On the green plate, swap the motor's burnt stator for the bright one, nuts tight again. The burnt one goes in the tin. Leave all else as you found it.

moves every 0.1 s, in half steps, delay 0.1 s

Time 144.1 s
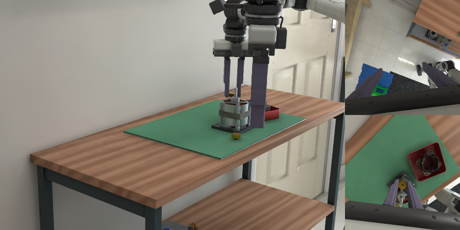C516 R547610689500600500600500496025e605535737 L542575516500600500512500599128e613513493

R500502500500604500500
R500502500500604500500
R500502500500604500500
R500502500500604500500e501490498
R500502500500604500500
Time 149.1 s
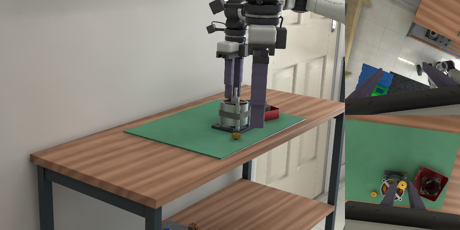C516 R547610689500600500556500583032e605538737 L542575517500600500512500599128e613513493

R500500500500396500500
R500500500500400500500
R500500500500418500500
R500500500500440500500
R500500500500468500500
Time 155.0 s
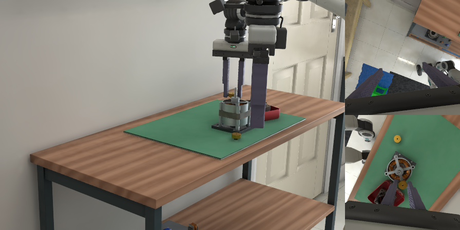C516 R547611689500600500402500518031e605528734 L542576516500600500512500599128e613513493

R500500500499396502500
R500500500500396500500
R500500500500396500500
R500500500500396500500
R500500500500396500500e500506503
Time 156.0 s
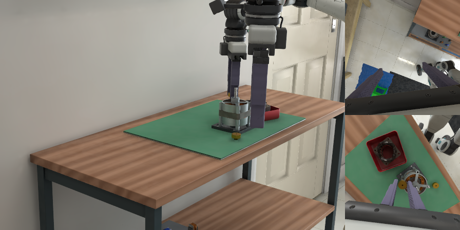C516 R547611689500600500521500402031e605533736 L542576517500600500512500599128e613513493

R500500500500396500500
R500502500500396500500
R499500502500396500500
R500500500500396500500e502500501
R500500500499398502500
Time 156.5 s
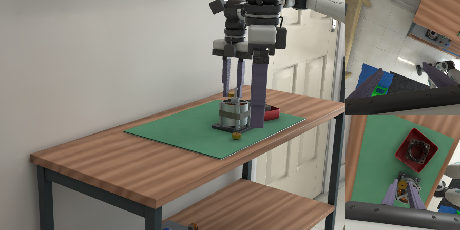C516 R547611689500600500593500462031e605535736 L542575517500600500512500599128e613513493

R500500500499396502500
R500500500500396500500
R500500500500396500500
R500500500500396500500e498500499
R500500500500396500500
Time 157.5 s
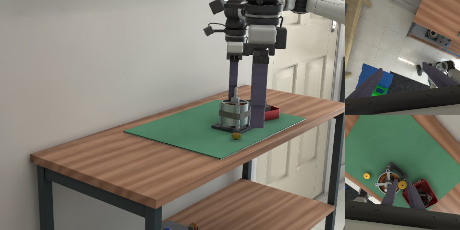C516 R547611689500600500500500600031e605539737 L542575517500600500512500599128e613513493

R500500500500440500500
R500500500500468500500
hold
hold
R500500500500500500469
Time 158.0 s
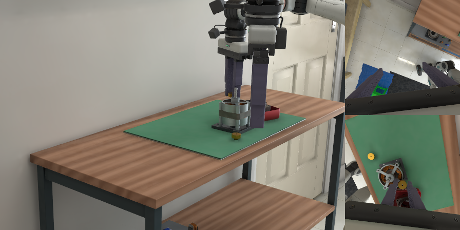C516 R547611689500600499455501589031e605539737 L542576516500600500512500599128e613513493

hold
hold
hold
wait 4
R500500500500522500500
R500500500500548500500
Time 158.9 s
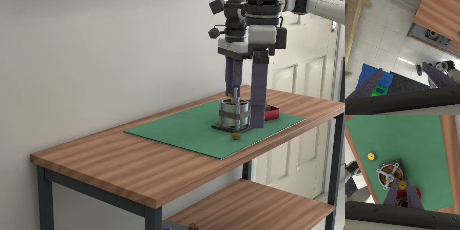C516 R547611689500600499455501589025e605539737 L542576516500600500512500599128e613513493

R500500500500574500500
R500500500500592500500e501488498
R500500500501602498500
R500500500501604498500
R500500500500604500500
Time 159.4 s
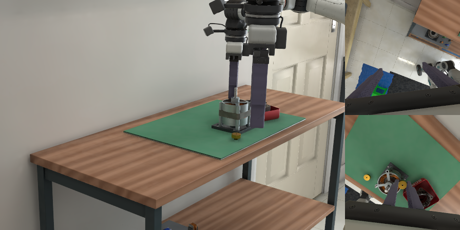C516 R547611689500600500524500597025e605537737 L542575516500600500512500599128e613513493

R500500500500604500500
R500500500501604498500e500488497
R500500500498604499500
R500500500498604499500
R500500500498604499500
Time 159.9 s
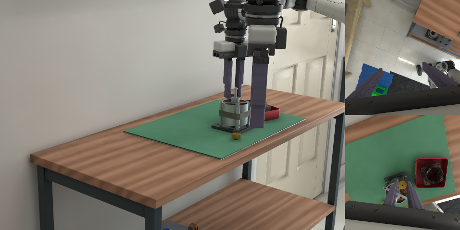C516 R547611689500600500594501534025e605536737 L542576516500600500512500599128e613513493

R500500500498604499500
R500500500498604499500e500490497
R500500500498604499500
R502500501498604499500
R502500501498604499500
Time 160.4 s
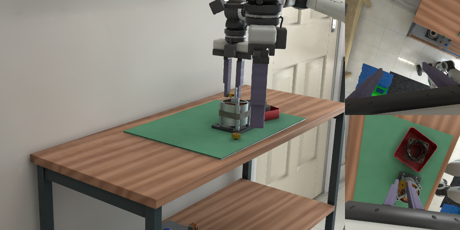C516 R547611689500600500581500441025e605534736 L542576516500600500512500599128e613513493

R500500500498604499500e500490497
R500500500498604499500
R500500500498604499500
R500500500498604499500
R500500500498604499500e501490498
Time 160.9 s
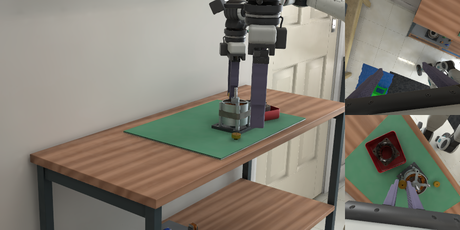C516 R547611689500600500497500400025e605532736 L542575516500600500512500599128e613513493

R500500500499604502500
R500500500499604502500
R500500500500604500500
R500500500499604502500e503486497
R500500500499604502500
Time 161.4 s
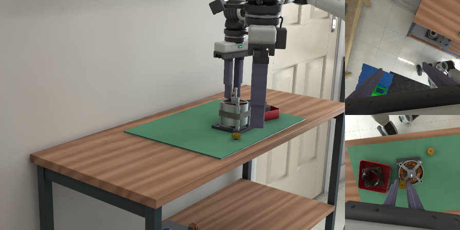C516 R547611689500600500415500447025e605530735 L542576517500600500512500599128e613513493

R500500500500604500500
R500500500500604500500
R500500500500600500500
R500500500500582500500e501488496
R500500500500560500510
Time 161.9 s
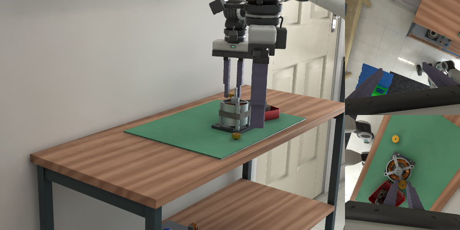C516 R547611689500600500408500540025e605528734 L542576516500600500512500599128e613513493

R500500500500532500507
hold
R500500500500502500500
R500500500500496500500
R500500500500478500500
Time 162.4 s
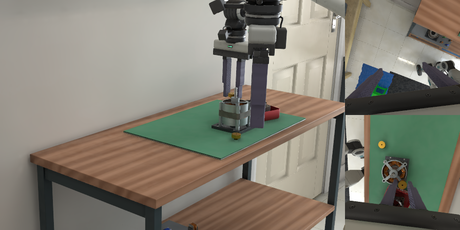C516 R547611689500600500423500564032e605526734 L542576517500600500512500599128e613513493

R500500500500456500500
R500500500500428500500
R500500500500406500500
R500500500499398502500e502508504
R500500500499396502500
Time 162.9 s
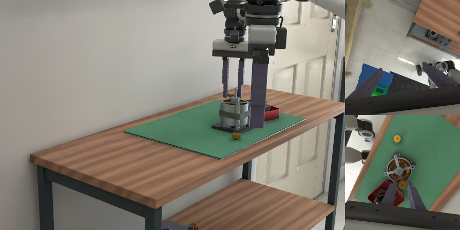C516 R547611689500600500402500518032e605528734 L542575516500600500512500599128e613513493

R500498500500396500500
R500500500500396500500
R500502500500396500500e500506503
R500500500500396500500
R500500500499396502500
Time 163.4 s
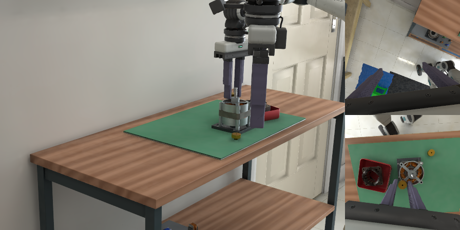C516 R547611689501600500430500428032e605531735 L542575517500600500512500599128e613513493

R500500500499396502500
R500500500502396501500
R500500500502396501500e498502499
R500502500500396500500
R500500500500396500500
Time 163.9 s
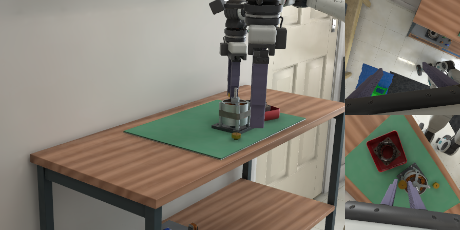C516 R547611689500600500520500402032e605533736 L542576516500600500512500599128e613513493

R500500500500396500500
R500500500500396500500
R500500500500396500500e500500500
R500500500500396500500
R500498500500396500500
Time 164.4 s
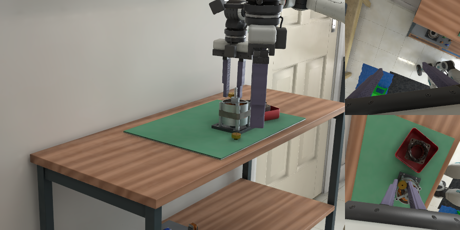C516 R547611689500600500593500462032e605535737 L542575517500600500512500599128e613513493

R500500500500396500500
R500500500500396500500
R500500500500396500500e500500500
R500500500500396500500
R500500500500396500500
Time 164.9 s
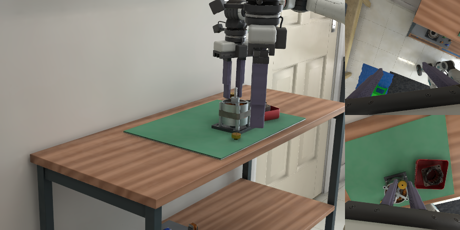C516 R547611689500600500583500556032e605537737 L542575517500600500512500599128e613513493

R500502500500398500500
R500500500500396500500
R500500500500396500500
R500500500502400501500e498500499
R500500500502418501500
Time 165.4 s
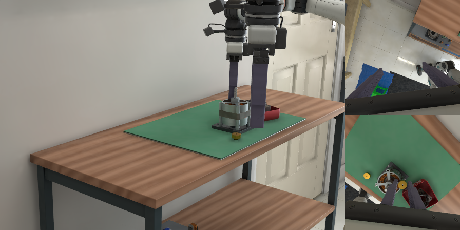C516 R547611689500600499500501600032e605539737 L542576516500600500512500599128e613513493

R500500500500440500500
R500500500500468500500
R500500500500490500500
hold
R500500500500500500468
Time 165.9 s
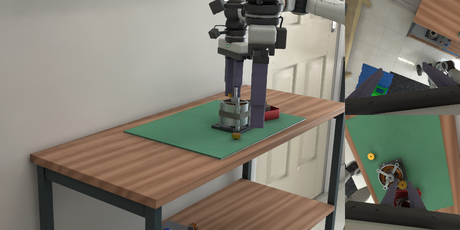C516 R547611689500600500455500589032e605539737 L542576517500600500512500599128e613513493

hold
hold
hold
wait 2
R500500500500522500500
R500500500500548500500
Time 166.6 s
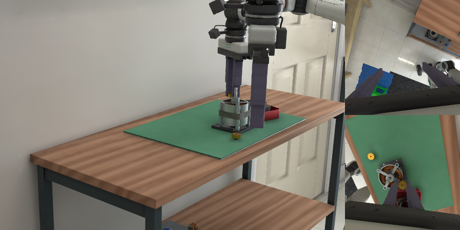C516 R547611689500600500455500589025e605539737 L542576517500600500512500599128e613513493

R500500500500574500500
R500500500500592500500e500488497
R500500500500602500500
R500500500500604500500
R500500500498604499500
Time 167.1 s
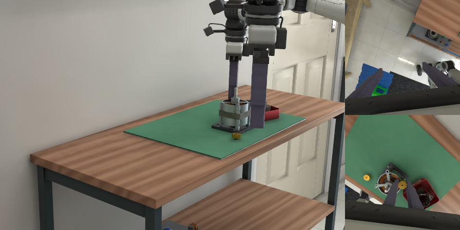C516 R547611689500600500524500597025e605538737 L542576516500600500512500599128e613513493

R500500500498604499500
R500500500500604500500e500488497
R500500500500606500500
R500500500498606499500
R500500500498600499500
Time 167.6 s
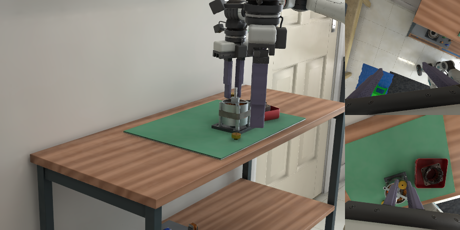C516 R547611689500600500594500535025e605536737 L542575516500600500512500599128e613513493

R500500500500496500500
hold
hold
hold
hold
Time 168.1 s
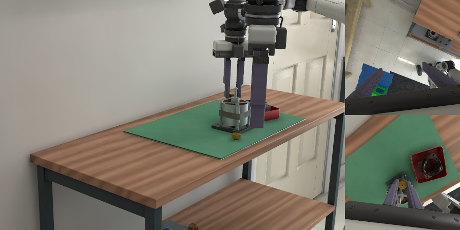C516 R547611689500600500599500517025e605537737 L542576516500600500512500599128e613513493

R500500500500532500500
R500500500500568500500e500490497
R500500500500576500500
R500500500500564500500
R500500500500540500500
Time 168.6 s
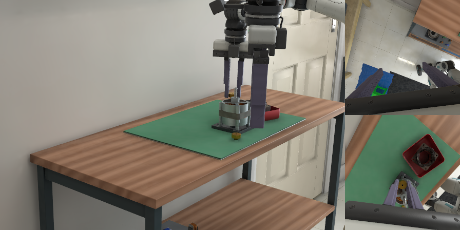C516 R547611689500600500597500476025e605535737 L542576516500600500512500599128e613513493

hold
hold
R502500501500504500510
R502500501500504500508
hold
hold
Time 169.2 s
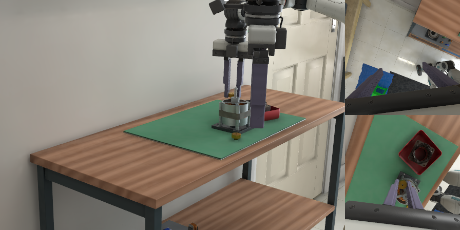C516 R547611689500600500594500466025e605535737 L542576516500600500512500599128e613513493

R500500500
hold
hold
hold
R500478500
R500454500
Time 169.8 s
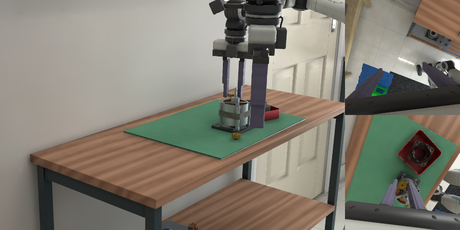C516 R547611689500600500594500465033e605535737 L542576517500600500512500599128e613513493

R500426497
R499406494500502500503
R499396486e498450480
R501398474501502498500e493448474
R500412456501504498500
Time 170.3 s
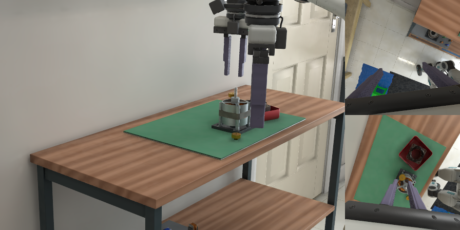C516 R547590687500600500593500464033e606527735 L542575517500600500512500599128e613513493

R500436438500504500500
R500478422500504500500
R501520415500504500500
R500556419500504500500
R501576428500504500503
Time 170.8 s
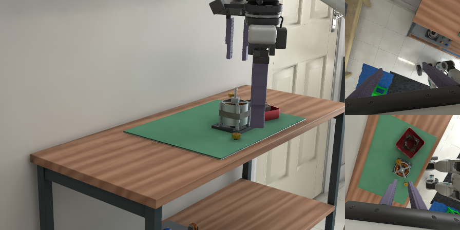C516 R547579670500600500592500460036e599520724 L542576516500600500512500599128e613513493

R500588438498504499500e465524470
R500596448497504500500e468528473
R501600459499504502500
R501602467
R499600476
